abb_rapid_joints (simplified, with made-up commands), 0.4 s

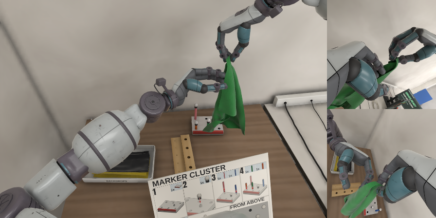R joints 123 53 -92 111 95 -62 16, 655 -117 532, -1 0 -100, 71 71 -1, 0, tips 22 51 152, 31 69 154, 6 67 153. L joints 72 48 -67 114 131 -13 29, 611 -69 472, -33 -94 -1, -94 33 0, 28, tips 21 -34 153, 30 -82 154, 5 -82 155. Torso joints 530. Base. Camera 28 240 931, 73 -14 -66, -24 -97 -6
T_ROB_R: MoveAbsJ [123.0,52.8,-91.8,111.4,95.1,-62.0,16.3], v10, fine, tool0;
T_ROB_R: g_MoveTo 0.0;
T_ROB_R: Set_thumb [22.3,51.3,151.5];
T_ROB_R: Set_index [31.0,68.9,154.0];
T_ROB_R: Set_middle [5.9,67.2,152.6];
T_ROB_L: MoveAbsJ [72.4,48.2,-67.1,114.4,130.9,-13.4,28.9], v10, fine, tool0;
T_ROB_L: g_MoveTo 28.4;
T_ROB_L: Set_thumb [20.8,-33.6,152.8];
T_ROB_L: Set_index [29.9,-82.4,154.4];
T_ROB_L: Set_middle [5.5,-82.4,154.5];
Set_torso [530.1];
Set_base [0.0,0.0,0.0];

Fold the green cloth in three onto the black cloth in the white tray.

T_ROB_R: Set_thumb [24.4,69.0,144.5];
T_ROB_R: Set_index [29.7,56.4,148.6];
T_ROB_R: Set_middle [6.2,62.8,150.6];
T_ROB_L: MoveAbsJ [73.2,48.1,-68.5,115.2,130.1,-12.1,29.8], v30, fine, tool0;
T_ROB_L: Set_thumb [21.0,-33.9,152.8];
T_ROB_L: Set_index [29.9,-82.0,154.4];
